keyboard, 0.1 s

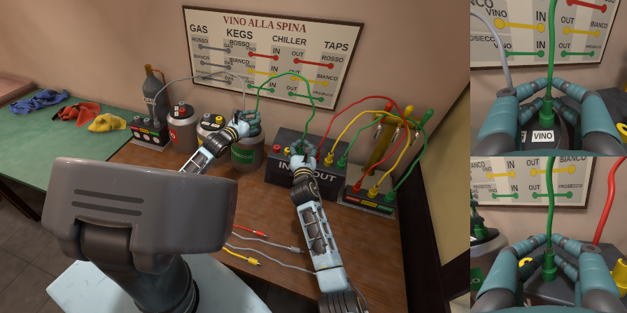R 238 587 648, 15 3 99, 99 -1 -15, 4, tips 18 -9 130, 19 11 130, -19 14 131, -19 -12 131. L 73 542 768, 64 3 77, 77 -3 -64, 3, tips 19 11 129, 19 -8 128, -19 -15 130, -19 12 130. Base. Camera 806, 0 70 71, 100 1 0

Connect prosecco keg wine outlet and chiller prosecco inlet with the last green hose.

R> d1 z21 thumb 0 -4 1 index 0 5 1 middle 0 4 1 ring 0 -5 1 L> a1 w1 z27 thumb 0 4 1 index 0 -5 1 middle 0 -4 1 ring 0 5 1
